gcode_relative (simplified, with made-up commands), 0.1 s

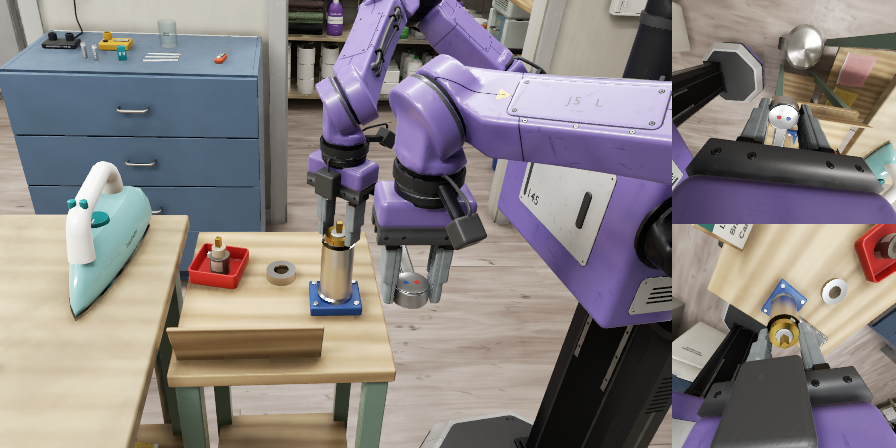R 450 -59 144, 0 0 -100, 65 -76 0, 40. L 429 191 230, 0 0 -100, 99 -13 0, 41. Base. Camera 632 648 623, -20 -82 -54, -98 21 5

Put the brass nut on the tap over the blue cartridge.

T1 G91 G1 X-0.2 Y-0.8 Z-0.2 A0.0 B0.1 C-12.8 S30.3
T2 G91 G1 X0.0 Y0.0 Z0.0 A0.0 B0.0 C0.0 S30.6
